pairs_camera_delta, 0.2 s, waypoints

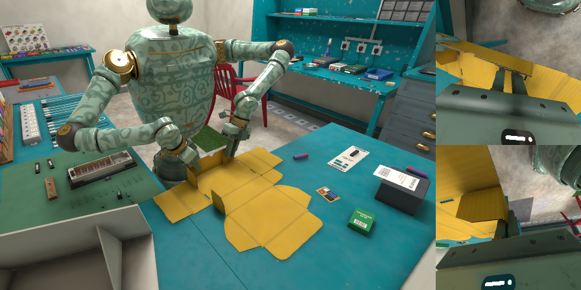R -77 80 880, 42 58 70, -61 -39 69, 3. L 47 36 939, -26 91 32, 75 -1 66, 15. Base. Camera 578, -1 -85 -53

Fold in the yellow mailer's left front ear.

R: position x=+2 y=+2 z=+0 rotation rx=-0.1 ry=+1.0 rz=+0.8 grip=-3 | L: position x=+14 y=-23 z=-28 rotation rx=-0.1 ry=+0.0 rz=+0.5 grip=+1 | base forward=+0 left=+0 turn_left=+0.0
